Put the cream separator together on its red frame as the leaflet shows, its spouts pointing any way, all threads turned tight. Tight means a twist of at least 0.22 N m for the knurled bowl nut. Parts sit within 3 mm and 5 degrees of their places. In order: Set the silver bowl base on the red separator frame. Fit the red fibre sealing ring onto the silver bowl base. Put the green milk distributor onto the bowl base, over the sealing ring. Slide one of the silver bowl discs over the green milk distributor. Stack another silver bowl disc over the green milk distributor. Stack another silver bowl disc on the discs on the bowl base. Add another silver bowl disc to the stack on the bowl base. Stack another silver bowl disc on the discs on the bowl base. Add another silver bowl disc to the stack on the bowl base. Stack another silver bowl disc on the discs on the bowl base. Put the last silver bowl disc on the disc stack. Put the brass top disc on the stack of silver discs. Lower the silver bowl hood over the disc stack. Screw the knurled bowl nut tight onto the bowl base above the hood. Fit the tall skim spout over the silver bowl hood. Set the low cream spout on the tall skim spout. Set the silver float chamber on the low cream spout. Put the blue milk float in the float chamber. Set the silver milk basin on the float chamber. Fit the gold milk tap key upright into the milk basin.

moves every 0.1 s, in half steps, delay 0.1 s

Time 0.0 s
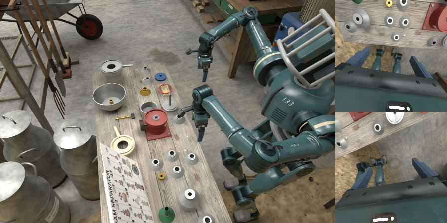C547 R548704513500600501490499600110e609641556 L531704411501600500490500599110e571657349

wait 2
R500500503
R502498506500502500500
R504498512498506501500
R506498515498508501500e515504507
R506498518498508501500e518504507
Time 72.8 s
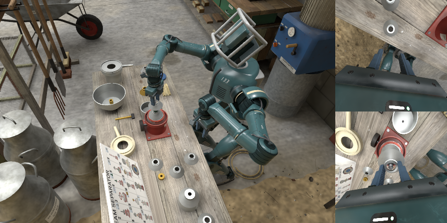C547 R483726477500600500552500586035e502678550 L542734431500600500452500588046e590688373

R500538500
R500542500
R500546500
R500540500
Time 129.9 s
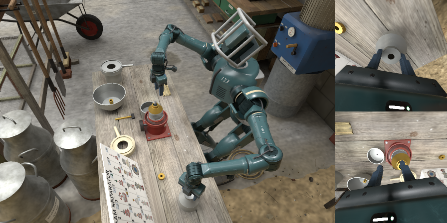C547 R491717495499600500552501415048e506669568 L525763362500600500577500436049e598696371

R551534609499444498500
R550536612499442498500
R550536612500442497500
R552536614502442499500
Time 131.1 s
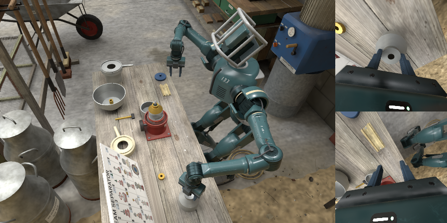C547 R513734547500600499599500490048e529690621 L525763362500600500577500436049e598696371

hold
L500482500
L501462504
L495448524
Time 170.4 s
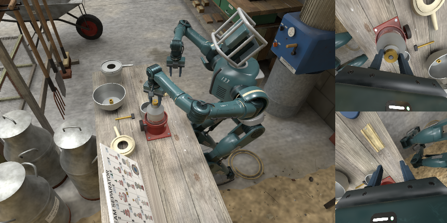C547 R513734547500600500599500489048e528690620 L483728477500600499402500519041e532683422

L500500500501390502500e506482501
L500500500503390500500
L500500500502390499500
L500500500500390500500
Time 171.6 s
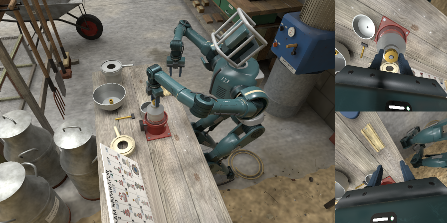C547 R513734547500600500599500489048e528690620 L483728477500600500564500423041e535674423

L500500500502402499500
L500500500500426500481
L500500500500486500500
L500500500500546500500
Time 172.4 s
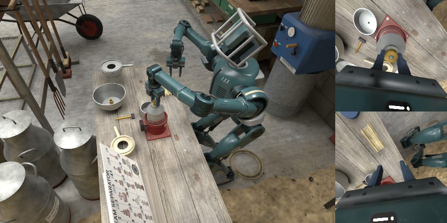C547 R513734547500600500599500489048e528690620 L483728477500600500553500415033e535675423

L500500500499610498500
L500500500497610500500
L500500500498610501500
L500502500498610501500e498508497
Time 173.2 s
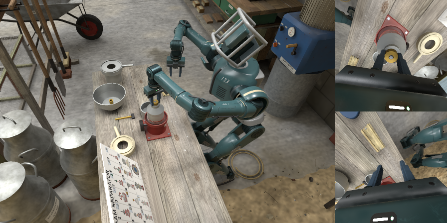C547 R513734547500600500599500489048e528690620 L483728477500600500408500461033e533681422

L499500498498582501500
L499500498498556501500
L500500500500544500500
L498500501500542500500
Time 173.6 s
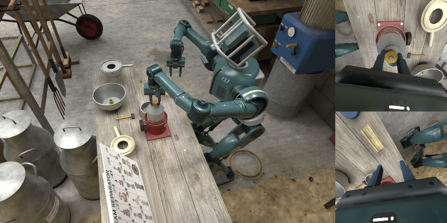C547 R513734547500600500599500489048e528690620 L483728477500600500400500505031e532683421

L500500500500542500500
L500500500500540500500
L500500500500540500500
L500500500500542500500
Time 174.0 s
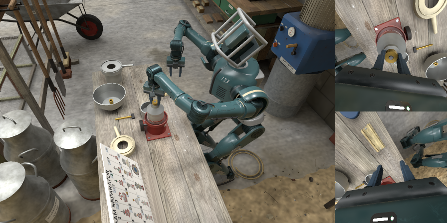C547 R513734547500600500599500489048e528690620 L483728477500600500408500539031e532684421

L500500500498542501500
L500500500498540501500
L500500500500542500500
L500500500500542500500
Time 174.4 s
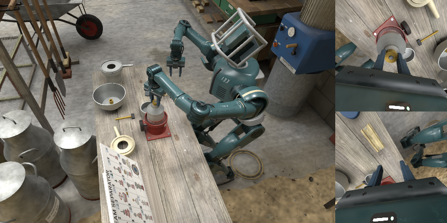C547 R513734547500600500599500489048e528690620 L483728477500600500421500561031e532685421

L500500500500484500500
hold
hold
hold
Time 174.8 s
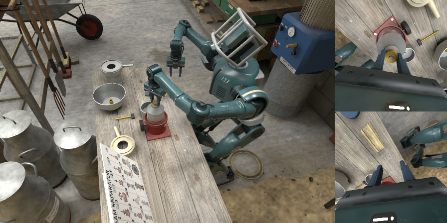C547 R513734547500600500599500489048e528690620 L483728477500600499419501558031e532685422

hold
L500500500500500500513
hold
hold
hold
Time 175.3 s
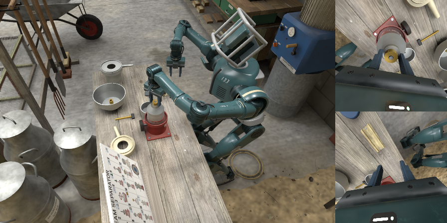C547 R513734547500600500599500489048e528690620 L483728477500600499419501558044e532685422

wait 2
L500482500
L500462497
L508448484
L514448465
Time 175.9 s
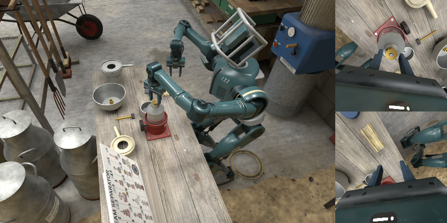C547 R513734547500600500599500489048e528690620 L483723476500600499419501558044e532683422

L522472436e534472445
L531502415e546484421
L537518398500502500500e552506409
L539522391e558520407
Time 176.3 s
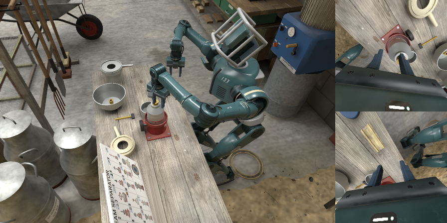C547 R513734547500600500599500489048e528690620 L489719462500600500419500558044e539678412

L541524390500500500500e563524411
L541524390e566522421
L540522389
L540522389
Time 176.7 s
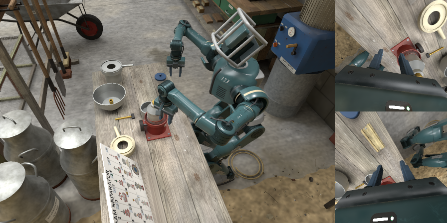C547 R513734547500600500599500489048e528690620 L499724435499600500419500559044e556684389

L541522390
L541524390
L539522391
L539522391500502500500
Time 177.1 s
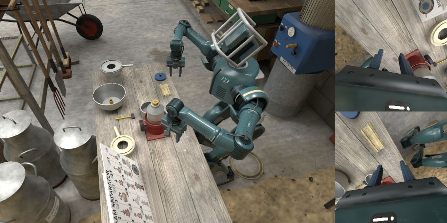C547 R513734547500600500599500489048e528690620 L507729414500600500419500559044e569689380

L536520401
L531518415e556514481
L524514438e539508489
L515508459e525504494
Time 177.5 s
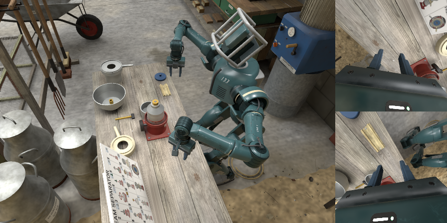C547 R513733547500600500599500489048e528690620 L514733394500600500420499560044e584694374

L507504480
hold
hold
hold
hold
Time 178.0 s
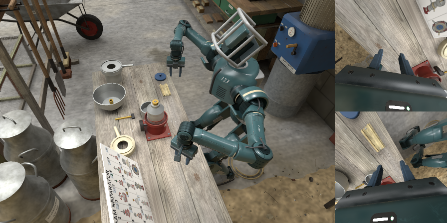C547 R513734547500600500599500489048e528690620 L516734391500600500420500560044e587695373

hold
B503496500
B509489500
B516481500
B521475500
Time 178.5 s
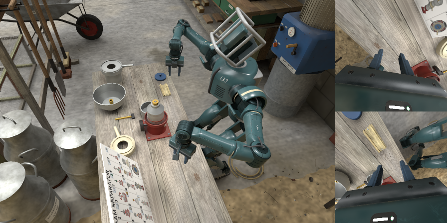C547 R511733549500600500599500489048e526690622 L513734393499600500420499560044e585695374

B525470500
B527468500
B527467500
B525470500
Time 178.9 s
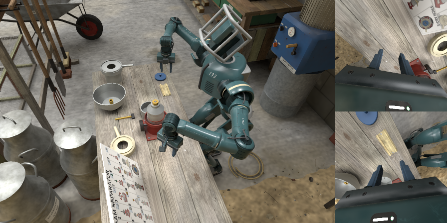C547 R497734559500600500599500489048e514690631 L499734403500600500420500560044e572695384

B521474500
B517479500
B511486500
B505494500
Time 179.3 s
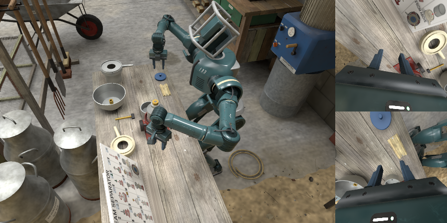C547 R486734568500600499599500489048e502690640 L488734411500600500420500560044e560695393

hold
hold
hold
hold
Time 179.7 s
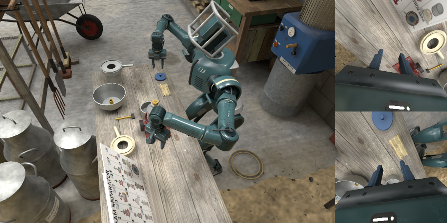C547 R485734568500600500599500489048e500690641 L487734412500600500420500560044e559695394

R483502507500500500525
R462504513500502500500
R439508522500504500500
R420510529500504500500
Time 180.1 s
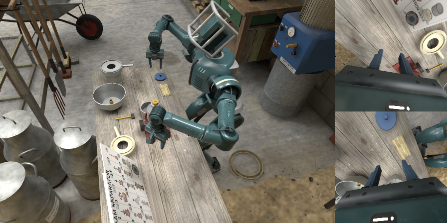C547 R480734570500600499599500488062e500691642 L487734412500600500420500560044e559695394

R405512536501506502500
R394514538501506502500
R390514539501506502500
R390512539501506502500e480494483
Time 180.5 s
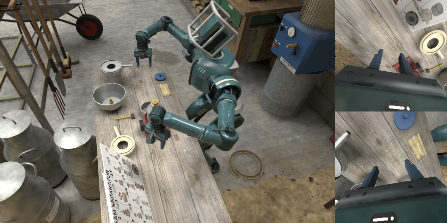C547 R459737577501600500599499484073e499693641 L487734412500600500420500560044e559695394

R391512541501506502500
R390510539500506503500
R390514539500508503500
R391512538501506502500
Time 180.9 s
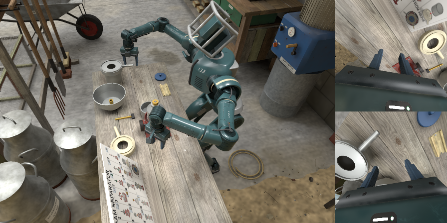C547 R433740587501600499598499479073e491693634 L487734412500600500420500560044e559695394

R402510535501506502500
R415508530
R437506522502504503500
R458502514
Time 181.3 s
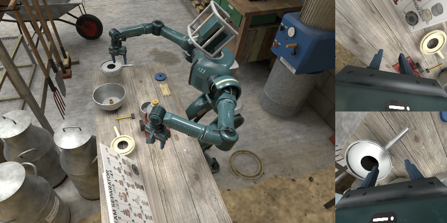C547 R416742593501600500597499476073e484693626 L487734412500600500420500560044e559695394

R479502505
R493500500
hold
hold
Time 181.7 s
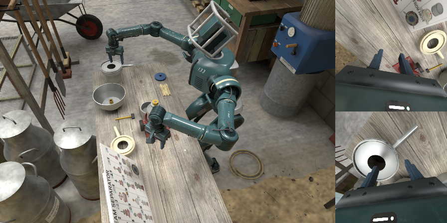C547 R412742594500600500597500475073e482693622 L487734412500600500420500560044e559695394

hold
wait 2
R500516500
R502532499498502501490
R502542499500504500500
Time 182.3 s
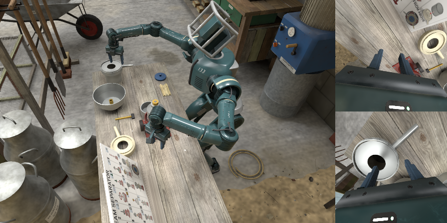C547 R412744594500600500597500475073e482695623 L487734412500600500420500560044e559695394

R502542499500504500500
R503536498
R502526499
R500512500
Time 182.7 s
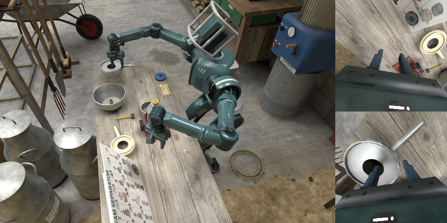C547 R413752593500600500596500473063e482698623 L487734412500600500420500560044e559695394

hold
hold
R500500500500500500473
hold
hold
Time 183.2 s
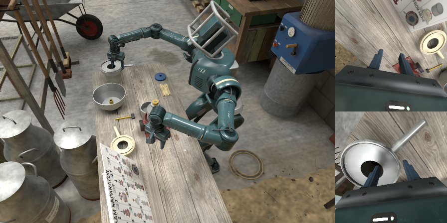C547 R413753593500600500596500473063e482698623 L487734412500600500420500560044e559695394

hold
hold
hold
hold
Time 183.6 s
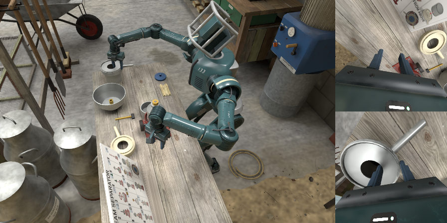C547 R413753593500600500596500473047e482698623 L487734412500600500420500560044e559695394

hold
R500480500
R500458500
R501424494e502464496
R508402484500500503500
R525402459500498503500
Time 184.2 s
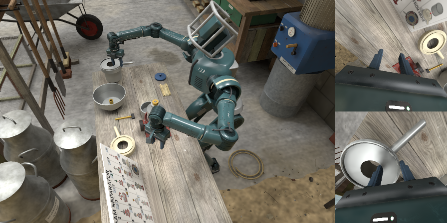C547 R413745593501600500596499473047e482694623 L487734412500600500420500560044e559695394

R544416435500494500500
R557434418500492500500
R564448408498494501500
R567456406498494501500
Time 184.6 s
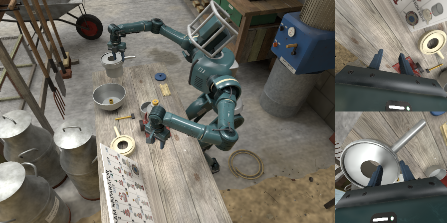C547 R421728581501600500597499476047e483687622 L487734412500600500420500560044e559695394

R567456406500492500500
R566456404501492502500e493472473
R568456403501494502500e492466466
R568456403498494501500e490468460
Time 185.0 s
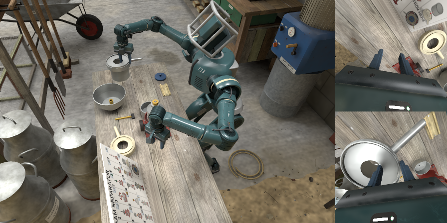C547 R436719561500600500598500481047e482682618 L487734412500600500420500560044e559695394

R567458406498492501500e490466453
R565458407500492500500e490466446
R566456404500494500500e491464437
R566456404498494501500e495462432
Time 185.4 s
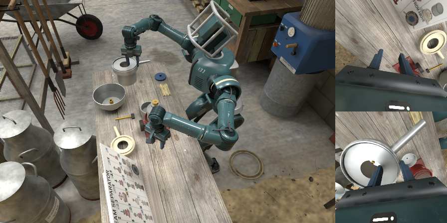C547 R452709539501600500599499486047e479673604 L487734412500600500420500560044e559695394

R565454407500492503500e498462430
R565454407500492503500e501462424
R565456407500494500500e508462420
R565458407500494500500e514464415
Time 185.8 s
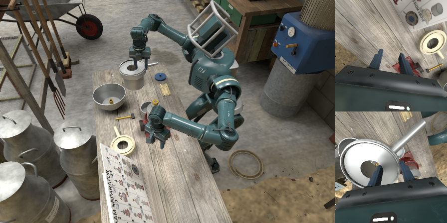C547 R467700518500600500600500491047e479665588 L487734412500600500420500560044e559695394

R564456408500494503500e520466413
R560460416500494503500e524468418
R553466426500494503500e525474429
R537474445498496501500e522480446
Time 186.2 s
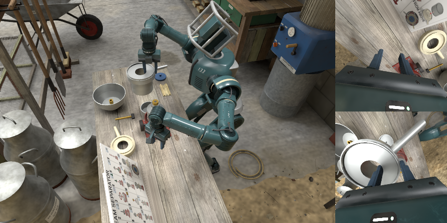C547 R479693502501600500600499495047e483660574 L487734412500600500420500560044e559695394

R524482465498498501500e521480467
R511490484e515486487
Re508492497
hold
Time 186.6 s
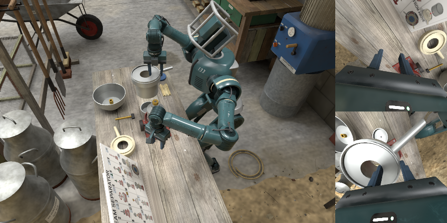C547 R485689493501600500600499497047e487656565 L487734412500600500420500560044e559695394

hold
hold
R500496500
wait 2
R512498486501500504500
R523500468
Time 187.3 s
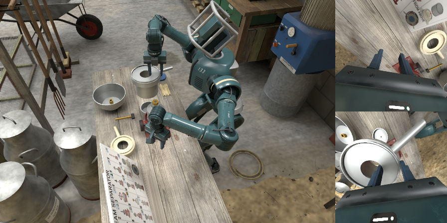C547 R485689493501600500600499497047e488656565 L487734412500600500420500560044e559695394

R538500447502500503500
R545504437502500503500
R545518440
R536536454
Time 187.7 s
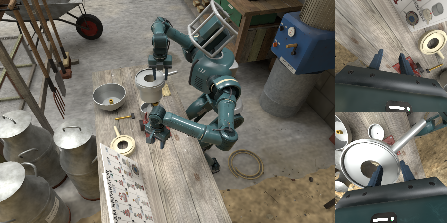C547 R494691482499600501600501497047e493656552 L487734412500600500420500560044e559695394

R518552477501500502500
R505562494
R500566500
R498566501
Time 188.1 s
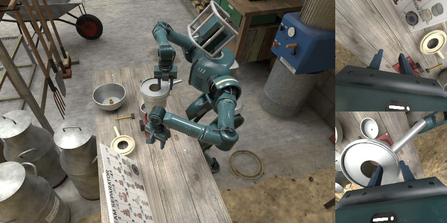C547 R497703477499600502600501497047e490660550 L487734412500600500420500560044e559695394

R498564501
R498564501
R501554502
R501542502e494510499
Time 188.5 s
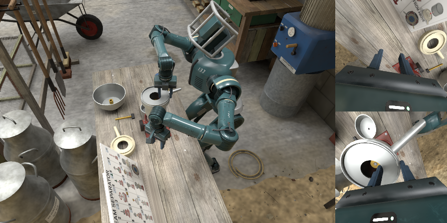C547 R497716477499600501600501497047e487664551 L487734412500600500420500560044e559695394

R500528500e497504500
R500518500e499504498
R500514500e499504498
R500514500e499504498
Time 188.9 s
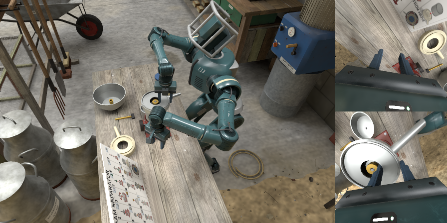C547 R497724477499600501600501497047e485667551 L487734412500600500420500560044e559695394

R500512500e497504500
R501512502e497504500
hold
hold
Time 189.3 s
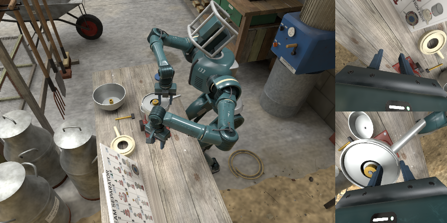C547 R497727477499600501600501497047e484668550 L487734412500600500420500560044e559695394

R500502500502500499510
R503502500502500499507
hold
hold
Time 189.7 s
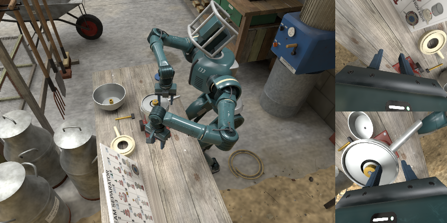C547 R498727477499600502600501497055e485668550 L487734412500600500420500560044e559695394

hold
R503484500 L489510508500496500521
R502464503 L474522519500492500500
R495448516500498500500 L457538532500488500500
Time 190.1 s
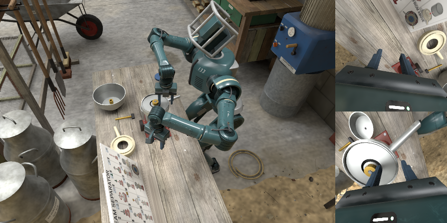C547 R498723477499600502600501498054e485667550 L485736414500600500418500557058e556695394

R487448537500494500500 L442550543500482500500
R479474563499484498500 L431560551500478500500
R471504586499474498500 L423566554500478500500
R466520602499472498500e468514601 L422568555500478500500
